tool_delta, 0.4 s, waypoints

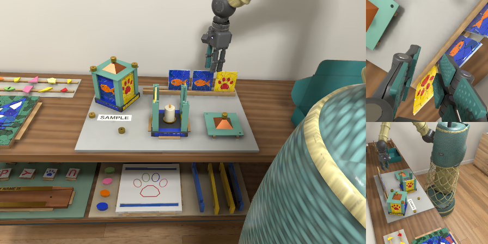R 157 474 937, -1 100 -1, -40 0 92, 30. Camera 1512, 4 64 77, 100 -7 0

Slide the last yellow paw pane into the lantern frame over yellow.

R403527521499499540500
